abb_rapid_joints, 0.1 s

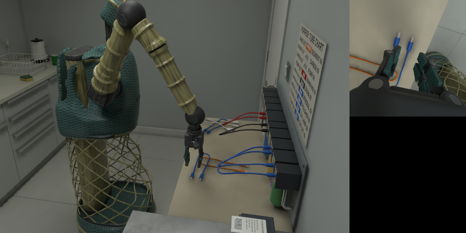R joints 154 24 -16 121 -24 -29 91, 577 -455 906, 0 3 -100, -100 7 0, 44. Torso joints 585. Base. Camera 679 -1683 1688, -14 90 -41, 99 16 0
MoveAbsJ [153.5,23.8,-15.6,120.6,-24.5,-29.4,90.6], vmax, fine, tool0;
g_MoveTo 43.6;
Set_torso [584.7];
Set_base [0.0,0.0,0.0];

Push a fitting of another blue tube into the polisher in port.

MoveAbsJ [153.6,24.0,-15.8,120.6,-24.6,-29.4,90.4], vmax, fine, tool0;
Set_base [-0.1,0.0,0.0];
